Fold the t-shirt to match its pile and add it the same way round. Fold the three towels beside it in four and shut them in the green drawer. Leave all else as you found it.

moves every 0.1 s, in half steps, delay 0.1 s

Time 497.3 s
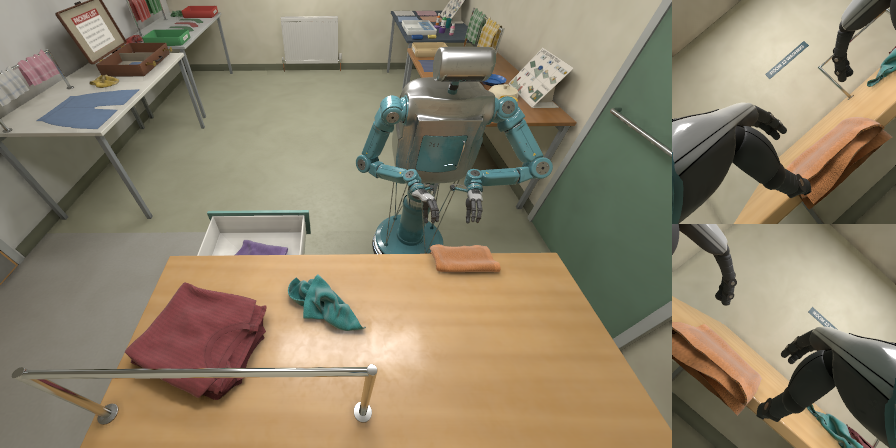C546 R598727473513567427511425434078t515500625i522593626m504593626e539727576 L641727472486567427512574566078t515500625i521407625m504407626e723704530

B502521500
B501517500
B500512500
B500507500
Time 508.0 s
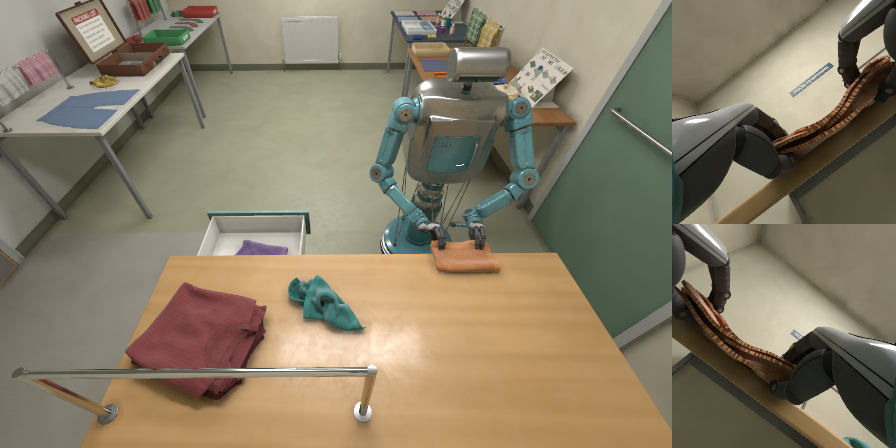C546 R606745450517534408506406466010t516535623i521559624m504560625e554727555 L643745450484534407506594534010t516463622i521439624m504437624e710714525

Rt501514495i500489496m500494498 Lt501488496i499510497m500505499
Rt501514495 Lt501487496i499511497
Rt501514495i499489496m500494498
Rt501514495i499488496 Lt502486495i500512496m500505498
Rt501515495 Lm500506498
Rm500493498
Ri499488496 Li499512496
Rt501516494i499487495 Lt501485495
hold
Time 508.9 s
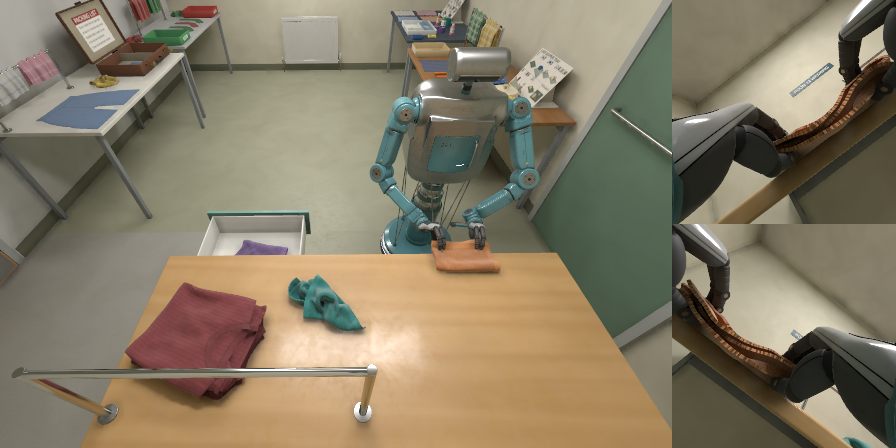C546 R606745450517534407506406467007t516536623i522557625m504558625e554727555 L643745450484534407506594534007t516462623i521440625m504439625e710714525

Rt501517494m500493497 Li499513496m501506498
hold
Lt502485494i500514495m501507498
Ri498487495m501493497 Lt502484494
R500494500504500502500 L500494500504500498500
R500486500508500502500 L500486502508500498500
R500476502514500502500 L500476504512500498500t501483494m500507497
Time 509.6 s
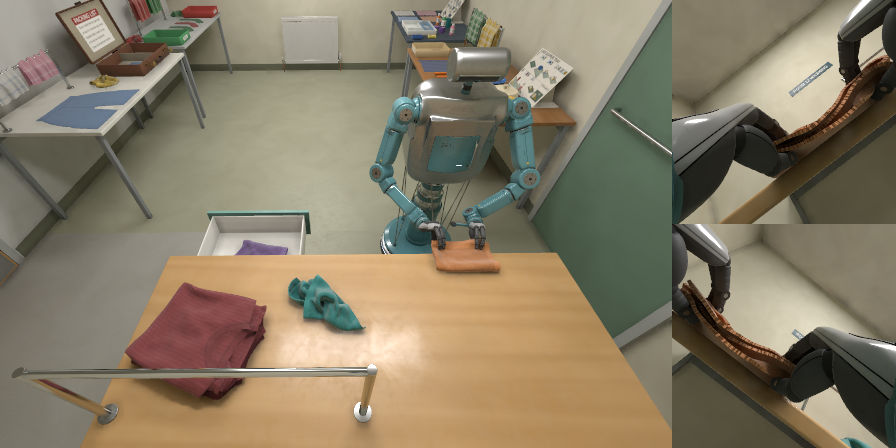C546 R606744450517537409507407464007t516536623i520558625m504558625e553727556 L643744450484537408507593536007t516462623i522441625m505440625e712714525

R500468504518500504500 L500468506516500498500
R502464506520500504500 L500464506518500496500
R500466506520500504500 L500464506520500496500i499514495
R498466506518500504500e564512548 L500468506518500498500e522482490
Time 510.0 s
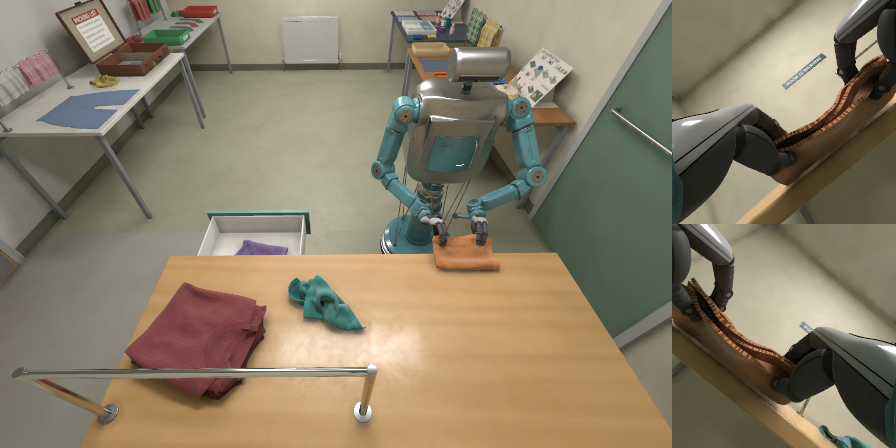C546 R606738451516549414509413452007t516536623i520557625m504557625e556729563 L643738451485548413509588547007t516462623i522441625m504440625e717711524

R498470506514500504500e536504526 L500474506516500498500t501483493
R500472504510500502500i500487495e490498498 L500480506514500498500m500507497
R500478504512500502500e452494476 L500478506512500498500
R502476508516500504500 L502474506516500496500t501482493
